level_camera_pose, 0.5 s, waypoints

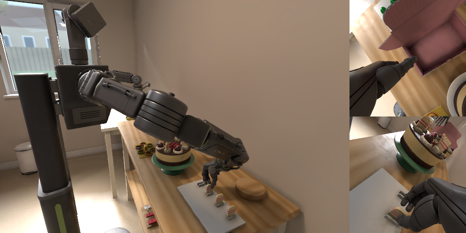R 133 429 569, 0 100 -1, -41 0 91, 14, tips 13 25 104, 20 53 105, 5 51 105, -8 34 55, -18 32 50. L -229 275 1214, 36 71 -61, 35 -71 -62, 11, tips 58 -74 73, 25 -94 100, 5 -101 106, -16 -95 100, -35 -81 87. Base. Camera 486, 0 27 96, 100 0 0
R533607392500600499459500591014t500500500i500500500m500500500r500500500l500500500 L443569554536571439535429438011t500500500i500500500m500500500r500500500l500500500 B500500500

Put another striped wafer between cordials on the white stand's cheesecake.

R533609392500600499459501591000t500507500i500491500m500491500l500500499 L443569553536571439534429438011i500501501r500501501
